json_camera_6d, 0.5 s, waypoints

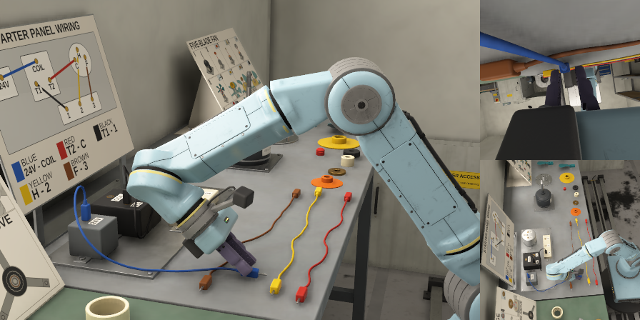R 7 166 1032, 69 72 6, 21 -29 93, 22. Base. Camera 481, 0 -96 -29
{"arm": {"position": [0.007, 0.166, 1.032], "rotation": [-0.688, 0.636, 0.349, 0.209, -0.287, 0.935], "gripper": 0.022}, "base": [0.000, 0.000, 0.000]}

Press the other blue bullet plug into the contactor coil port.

{"arm": {"position": [0.007, 0.171, 1.034], "rotation": [-0.689, 0.636, 0.346, 0.204, -0.287, 0.936], "gripper": 0.000}, "base": [0.000, 0.000, 0.000]}
